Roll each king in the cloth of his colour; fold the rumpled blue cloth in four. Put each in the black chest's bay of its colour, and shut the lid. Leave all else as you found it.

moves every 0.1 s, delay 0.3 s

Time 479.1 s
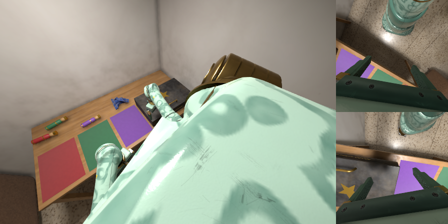C555 R479668367499600500449500414110e517612305 L448661277501600500449500414110e455610206 E440555

hold
E510499
E534496
E569492
E601488
E622485
E626484
E612486
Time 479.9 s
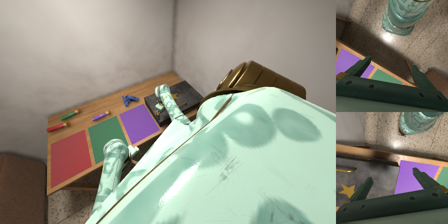C554 R501668369499600500435500424110e528612301 L455662285501600500436500423110e451611213 E450554

E582490
hold
hold
hold
hold
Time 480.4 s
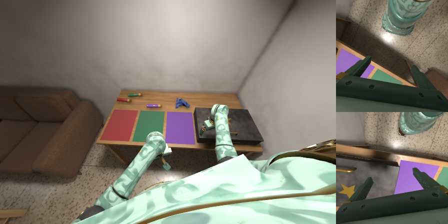C550 R574669346499600501404500471110e560613274 L490663300501600500404500470110e448612243 E482550

hold
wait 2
Le497499503
Le490498508
Le485497512
hold
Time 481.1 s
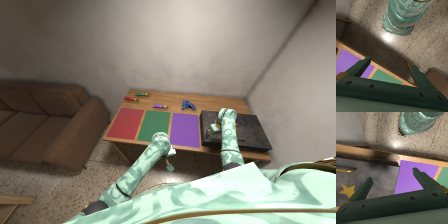C550 R579670342499600501403500475110e562613271 L493663301501600500403500475110e448612245 E485550

hold
R500499499
hold
hold
hold
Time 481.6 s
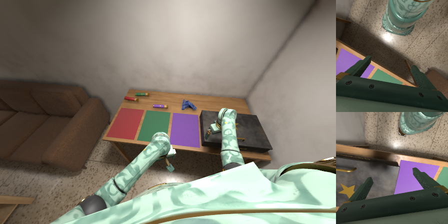C550 R579670342499600501403500475110e562613271 L493663301501600500403501475110e444611248 E485550

B501502499
B504507496
B508514492
B512522488
B517530483
B521536479
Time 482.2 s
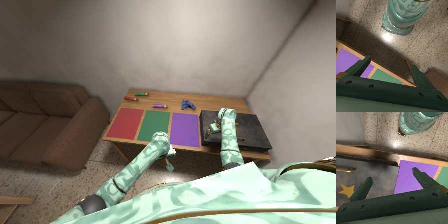C550 R579670342499600501403499475110e561613271 L493663301500600500403500475110e443611249 E485550

B524541476
B528547473
B530551471
B532554469
B534557468
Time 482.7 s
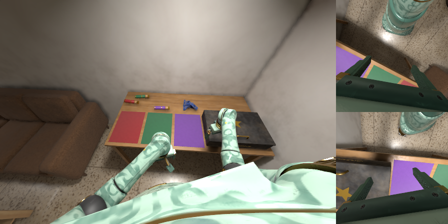C550 R579669342499600501403499475110e559613272 L493663301500600500403500475110e441611250 E485550

B535559467
B535559466
B534558466
B534557467
B532555469
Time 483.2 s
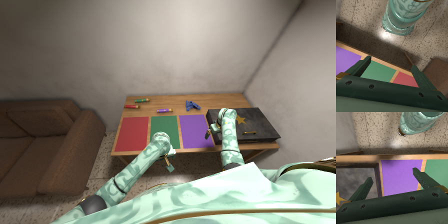C550 R579669342499600501403500475110e562613271 L493663301501600500403500475110e444611249 E485550

B530552471
B527547473
B525542476
B521536480
B517530483
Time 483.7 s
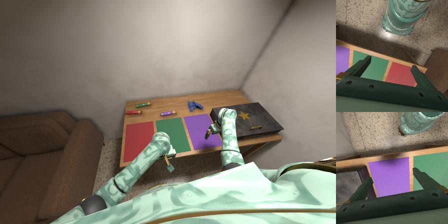C550 R579669342500600501403500475110e562613271 L493663301501600500403501475110e445611248 E485550

B513522487
B509515491
B504508496
hold
hold
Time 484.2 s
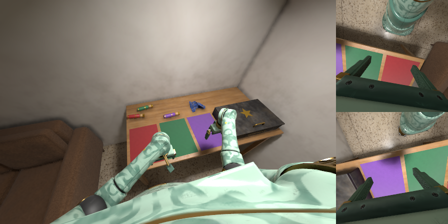C550 R579669342500600501403500475110e563613271 L494663301501600500403501475110e445611248 E485550

hold
hold
hold
E504500
E522500
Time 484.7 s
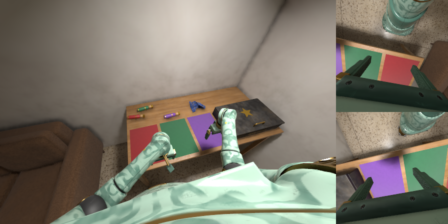C550 R579669342499600501403500475110e562613271 L493663301501600500403500475110e444611249 E485550

E545500
E561500
E554500
hold
hold
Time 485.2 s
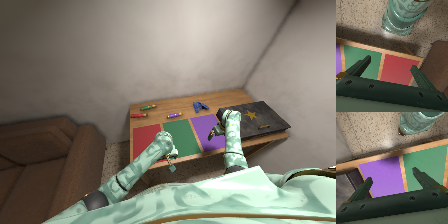C550 R586669336499600501402500482110e564613267 L498663301501600500402500482110e445611253 E489550

hold
hold
hold
hold
hold
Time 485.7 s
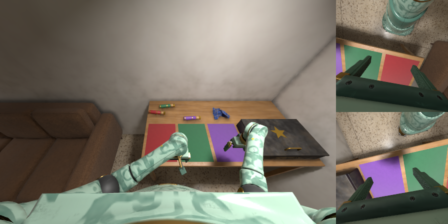C550 R604669319500600501400500501110e569613254 L511663301500600499400500500110e450611262 E500550

R491496504502493498500 L493497507502507502500
R482493509504487497500 L485495514504513504500
R478492511504484496500 L481494518504516504500
R478492511504484495500 L481494518504516504500
R478491511504484495500 L482494518504516504500
R478491511504484496500e495502494 L483494518504516505500
R478492510504484497500e496501494 L483494517504516505500
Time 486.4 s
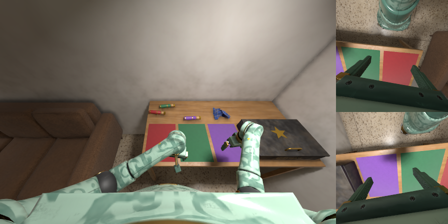C550 R599667322503600505401504486110e566614253 L506661305497600504401496516110e447610266 E500550

R478492511504484496500e494501495 L483494518505516504500
R478492511505485496500e493501496 L483494518504515504500
R478492511505485496500e495501496 L482494518504515504500
R478491511504484496500 L483494518504516504500
R478491511504484496500 L483494517505516505500
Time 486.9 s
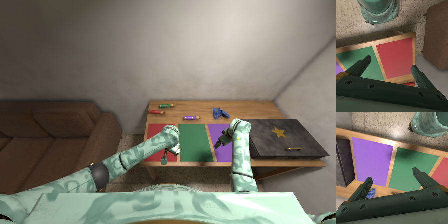C550 R587663328509599514410514458110e562615250 L497658315492599514411486544110e439607272 E500550

R478492511504484496500 L483494518505515505500
R477492511504484496500 L483494518504516504500
R477491511505484496500 L483494518504516504500
R477491511505484496500 L483494518504516504500
R477491511504484496500e500500500 L484494518504516504500
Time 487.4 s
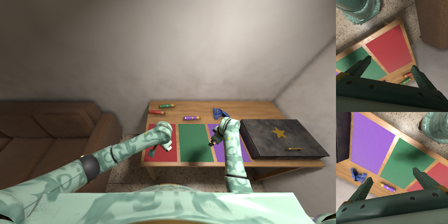C550 R574658334511596526429526434110e559615248 L487655326489596526431474567110e428602279 E500550

R477491511504484496500e502500502 L484493518504516504500
R478491511505484496500e501500502 L484494517505516505500
R477491511505484496500 L483494518505515505500
R477491511504484496500 L483494518504516504500
R477491511504485496500 L484493517504516504500
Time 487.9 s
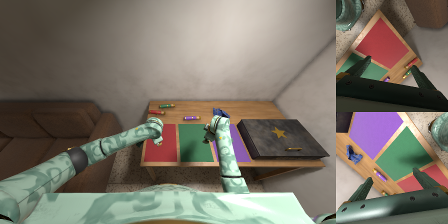C550 R563654340510593535451535420110e559615249 L479652334491593535453465581110e420598283 E500550

R477492511504485496500 L484493517504515504500
R476492510504484496500 L484494517504516504500
R477491510504484496500 L484494518504516504500
R478491510504485497500e503498506 L486494516504515504500
R486495506503491498500e504499504 L491496510503509502500
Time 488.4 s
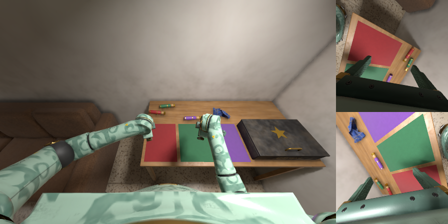C550 R551649346506589544479545413110e558615251 L471648344496589544481456588110e411591285 E500550

Re502500501
L500499500
hold
R500499500
R500499500500499500500
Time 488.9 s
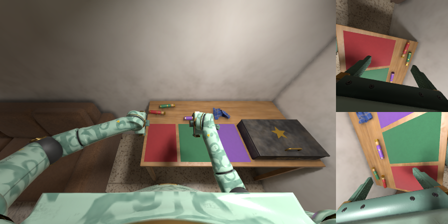C550 R542647349501587550499550413110e558614253 L465646351501587550501450587110e405587286 E500550

R500501500 L500501499
R501506500e500506500 L501506499e501508499
R500512500e499513500 L501513499e502517497
R500518499e500519500 L500519499e502525496
R500522500e499521499 L500523500e502527496
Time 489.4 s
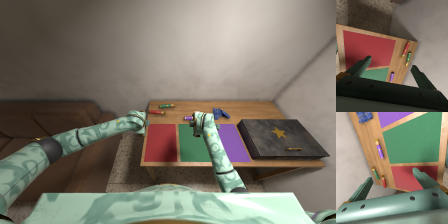C550 R543647350501587550500550413110e558614253 L465647351501587550501450587110e405587286 E500550

R500527500e499522499 L500526500e503529496
R500525499e499522499 L500524500e502527496
R500521499e500521500 L500520500e501525498
R500519500e500521500 L500520499e501524498
R500520500e500521501 L500521499e501525498
